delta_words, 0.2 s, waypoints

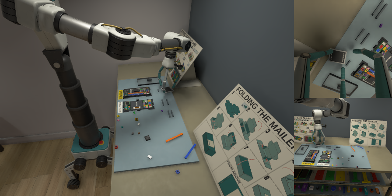R 99 583 857, -8 100 -2, -98 -8 -18, 78, tips 0 -45 199, 39 23 199, -39 22 199. Base. Camera 633, -2 61 79, 100 4 0

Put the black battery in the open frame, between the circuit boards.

R right 20 down 6 away 12 tipnear 2 cw 9 tipleft 6t500500500i500500500m500500500 B500500500
